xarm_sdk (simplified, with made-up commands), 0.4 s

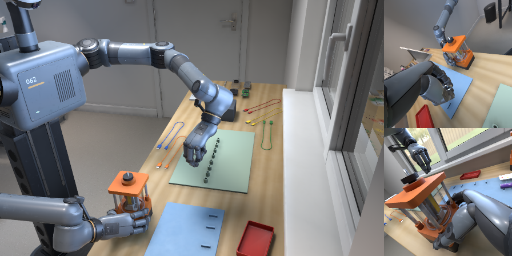R 528 -86 59, -39 78 -50, 89 45 0, 92, tips 17 -10 122, 28 98 125, 6 100 125, -17 98 122. L 638 129 175, -1 1 -100, 13 99 1, 6, tips 17 -35 124, 25 -59 125, 6 -55 124, -13 -42 57. Base. Camera 1133 -595 797, -50 71 -49, 83 56 -3
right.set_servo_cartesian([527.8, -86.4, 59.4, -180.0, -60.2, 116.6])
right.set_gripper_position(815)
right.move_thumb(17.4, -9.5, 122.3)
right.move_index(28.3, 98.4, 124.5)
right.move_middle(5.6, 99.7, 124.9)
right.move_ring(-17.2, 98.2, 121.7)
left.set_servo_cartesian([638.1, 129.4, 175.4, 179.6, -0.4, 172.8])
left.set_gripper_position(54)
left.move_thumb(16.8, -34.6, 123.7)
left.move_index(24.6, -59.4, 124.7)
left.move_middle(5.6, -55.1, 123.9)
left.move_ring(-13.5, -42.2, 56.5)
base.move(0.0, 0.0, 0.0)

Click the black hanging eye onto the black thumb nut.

right.set_servo_cartesian([527.8, -86.5, 59.1, -179.9, -60.2, 116.6])
right.set_gripper_position(683)
right.move_thumb(17.3, 11.5, 125.2)
right.move_index(33.3, 84.4, 126.6)
right.move_middle(3.6, 91.7, 125.1)
right.move_ring(-23.2, 93.2, 122.5)
left.set_servo_cartesian([589.6, 52.2, 216.9, 179.7, -0.7, 148.1])
left.set_gripper_position(0)
left.move_thumb(18.7, -49.9, 119.1)
left.move_index(23.6, -51.3, 122.5)
left.move_middle(5.6, -49.7, 121.7)
left.move_ring(-13.4, -42.2, 56.4)
